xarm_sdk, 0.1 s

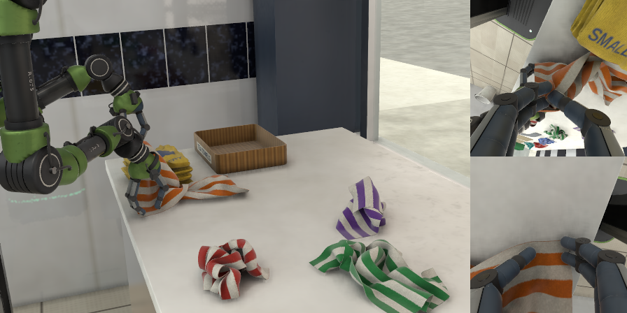R 339 53 25, 1 0 -100, -96 -27 -1, 32, tips 0 -26 145, 12 24 147, -12 24 147. L 336 163 182, 5 -45 -89, 90 40 -15, 0, tips 0 7 145, 12 -4 146, -12 -5 147. Base. Camera 132 -1485 644, 27 91 -30, 95 -30 -5
right.set_servo_cartesian([338.6, 53.4, 25.1, -179.6, -0.1, -74.5])
right.set_gripper_position(219)
right.move_thumb(0.0, -25.7, 145.4)
right.move_index(11.5, 23.9, 146.8)
right.move_middle(-11.5, 23.9, 146.8)
left.set_servo_cartesian([336.4, 162.6, 181.6, -170.1, 25.2, 118.3])
left.set_gripper_position(0)
left.move_thumb(0.0, 7.3, 144.6)
left.move_index(11.5, -3.7, 146.2)
left.move_middle(-11.5, -5.0, 146.6)
base.move(0.0, 0.0, 0.0)

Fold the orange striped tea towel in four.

right.set_servo_cartesian([337.7, 57.1, 18.7, -179.7, -0.1, -75.6])
right.set_gripper_position(220)
right.move_thumb(0.0, -25.7, 146.0)
right.move_index(11.5, 24.3, 146.9)
right.move_middle(-11.5, 24.2, 146.9)
left.move_thumb(0.0, -15.9, 131.0)
left.move_index(11.5, 14.2, 136.3)
left.move_middle(-11.5, 13.6, 136.5)
